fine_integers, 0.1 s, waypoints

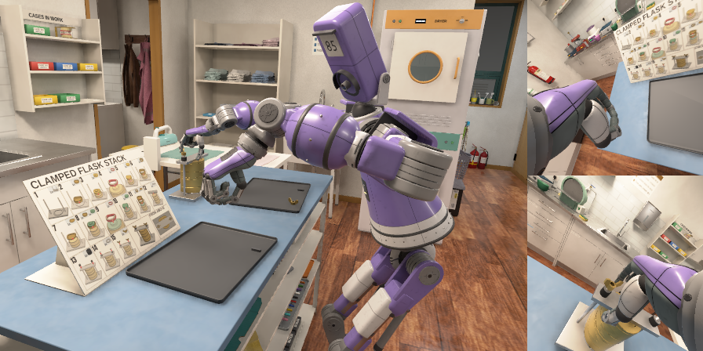R 674 -313 194, 26 -10 -96, 91 -32 27, 40, tips 15 9 125, 15 85 126, 6 44 74, -10 40 66. L 468 392 244, 0 0 -100, -98 -21 0, 0, tips 17 -39 106, 19 -51 108, 7 -43 68, -10 -41 61. Base. Camera 386 1146 536, -1 -96 -28, -100 0 4
67370,-31284,19424,23744,16717,2299,4011,1509,902,12453,1546,8468,12558,646,4357,7425,-970,4021,6578,46765,39235,24373,24420,-19761,-25,0,1734,-3922,10571,1923,-5092,10760,669,-4341,6807,-979,-4123,6084,0,0,0

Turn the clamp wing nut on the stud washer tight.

65327,-31567,19434,23859,16808,2139,3977,1504,913,12454,1546,8476,12558,568,4343,7402,-972,4020,6588,46751,39242,24358,24425,-19763,-27,0,1734,-4163,10488,2000,-4917,10620,661,-4339,6882,-977,-4124,6149,-2,-8,-1
